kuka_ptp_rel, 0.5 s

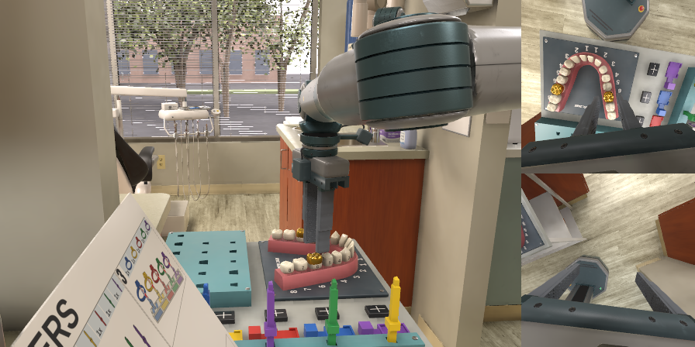R joints 100 48 -83 125 -76 98 -101, 477 -212 228, 0 0 -100, 0 -100 0, 128. L joints 89 62 -99 124 83 -82 -70, 486 322 55, 1 0 -100, -74 68 -1, 37. Torso joints 751. Base. Camera 246 1055 374, 42 -87 -24, -90 -44 0

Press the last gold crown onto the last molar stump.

R: PTP_REL {A1 -0.11, A2 -0.04, A3 -0.07, A4 -0.01, A5 -0.14, A6 -0.06, A7 0.00}
L: PTP_REL {A1 6.31, A2 -6.61, A3 3.97, A4 5.85, A5 8.05, A6 -5.06, A7 11.99}
SET_torso({t1 1.1})
